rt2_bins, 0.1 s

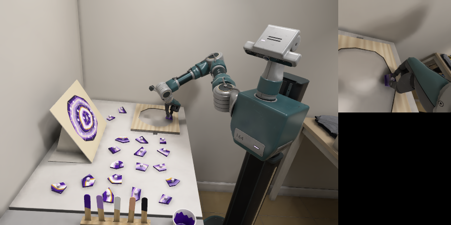R 28 -565 847, -1 -1 -100, -96 -26 1, 1, tips 15 35 124, 16 58 125, 6 45 63, -10 43 56, -22 42 51. Base. Camera 805 391 1512, -55 -69 -47, -81 58 10

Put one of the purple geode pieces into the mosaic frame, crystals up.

0 128 128 127 128 128 124 254 128 128 128 128 128 128 128 128 128 128 128 128 128 128 128 128 128 128
